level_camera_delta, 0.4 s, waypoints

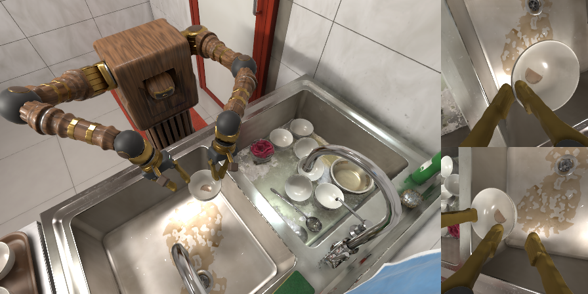R -148 649 340, 46 89 -5, -85 42 -32, 35. L -27 690 386, -17 95 -26, -81 -29 -51, 4. Camera 946, -2 81 59, 100 3 0

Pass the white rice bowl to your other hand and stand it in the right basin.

R525541497497501502500 L500499500500500500497
